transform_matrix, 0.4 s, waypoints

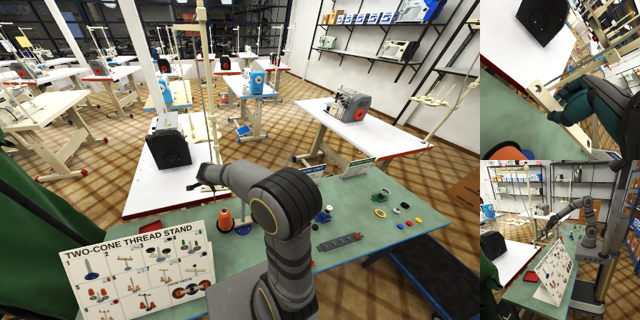R 498 69 226, -1 -7 -100, 97 -22 1, 20, tips 11 20 104, 18 52 105, 3 52 106. Base. Camera 19 129 775, 71 -27 -64, -36 -93 0
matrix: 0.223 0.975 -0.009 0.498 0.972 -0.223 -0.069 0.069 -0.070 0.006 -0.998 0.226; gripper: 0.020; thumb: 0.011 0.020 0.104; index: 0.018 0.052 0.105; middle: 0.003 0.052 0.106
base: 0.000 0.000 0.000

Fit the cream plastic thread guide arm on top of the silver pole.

matrix: 0.098 0.995 -0.015 0.472 0.993 -0.098 -0.069 0.055 -0.070 -0.008 -0.997 0.386; gripper: 0.004; thumb: 0.016 0.054 0.089; index: 0.017 0.031 0.095; middle: 0.004 0.040 0.100
